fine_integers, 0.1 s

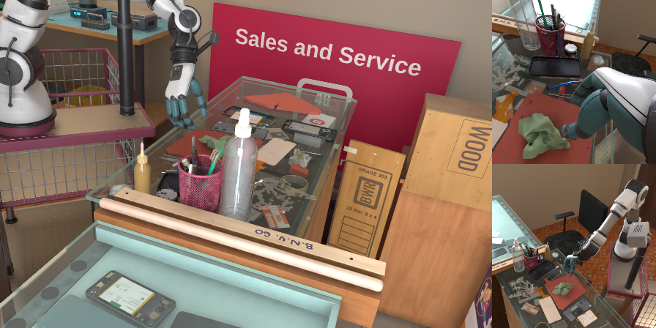R 626 292 994, 15 39 -91, 60 -77 -23, 45, tips 15 16 124, 21 77 125, 4 77 125, -13 78 122. Camera 1604 -86 1441, -77 42 -48, 43 90 10
62591,29157,99366,-26456,-8433,-3810,4532,1478,1643,12449,2054,7684,12543,387,7665,12539,-1254,7778,12184

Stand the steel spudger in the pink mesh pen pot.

65137,25849,99563,-27075,-10288,-3413,4543,1493,1633,12418,2055,7750,12506,448,7641,12481,-1249,7760,12181
